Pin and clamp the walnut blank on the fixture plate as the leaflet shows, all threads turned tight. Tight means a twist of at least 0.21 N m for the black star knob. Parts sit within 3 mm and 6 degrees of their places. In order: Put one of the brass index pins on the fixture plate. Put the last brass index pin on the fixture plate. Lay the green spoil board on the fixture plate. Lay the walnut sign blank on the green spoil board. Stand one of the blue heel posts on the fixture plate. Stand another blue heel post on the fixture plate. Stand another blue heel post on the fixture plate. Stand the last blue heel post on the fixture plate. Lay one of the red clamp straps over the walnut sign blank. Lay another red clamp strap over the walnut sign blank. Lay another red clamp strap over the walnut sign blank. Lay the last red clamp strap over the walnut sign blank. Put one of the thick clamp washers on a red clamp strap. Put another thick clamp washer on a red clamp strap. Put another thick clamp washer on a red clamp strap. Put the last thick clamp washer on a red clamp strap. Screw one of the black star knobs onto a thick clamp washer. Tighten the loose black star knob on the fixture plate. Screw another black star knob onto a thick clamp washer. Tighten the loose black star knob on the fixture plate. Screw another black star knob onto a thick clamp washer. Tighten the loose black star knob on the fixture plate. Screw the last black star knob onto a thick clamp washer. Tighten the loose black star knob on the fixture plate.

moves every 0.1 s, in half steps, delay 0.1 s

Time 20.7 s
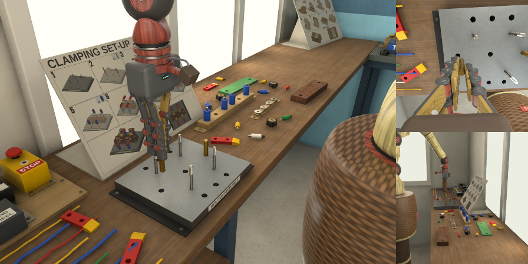C529 R481585383501600501559499581009e551436376

R503520497
R504504498
hold
hold
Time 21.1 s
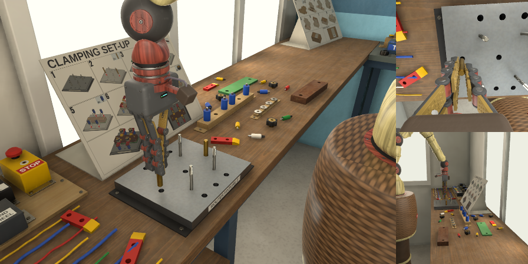C529 R481591381500600500559500581009e547439376

hold
R503500501
R503504503
R505508502498500501500
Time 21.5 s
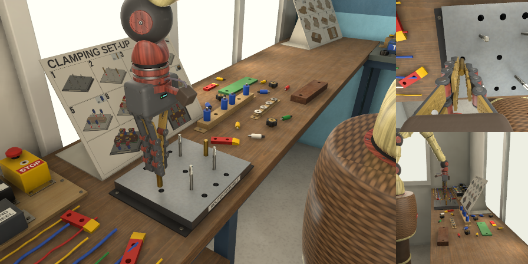C529 R480591381500600500559500581009e547439376

R504508500
R504508500
R503506501
R503506501
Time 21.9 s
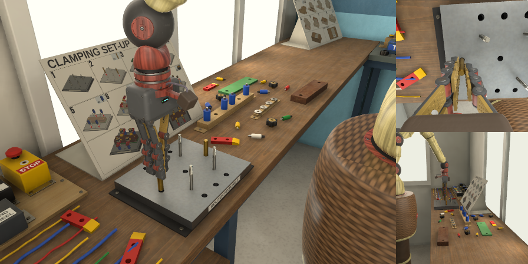C529 R481594382500600499559500581009e545441377

R502508499
R502508499
R503508501
R503508501
